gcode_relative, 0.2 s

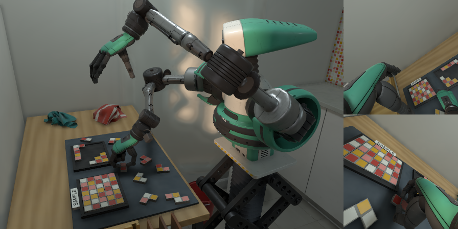R 464 -146 26, 1 -1 -100, 99 -17 1, 9, tips 18 29 107, 18 63 108, 7 43 68, -10 40 61, -21 40 55. L 490 -87 407, 0 0 -100, -100 0 0, 96, tips 15 12 123, 21 -106 124, 4 -106 125, -13 -107 122, -28 -104 102. Base. Camera 652 770 648, -36 -85 -39, -92 38 2

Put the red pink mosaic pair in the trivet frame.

T1 G91 G1 X7.0 Y-17.1 Z11.4 A0.2 B0.0 C7.5 S0.0
T1 M100 (middle) 0.0 0.0 -1.1
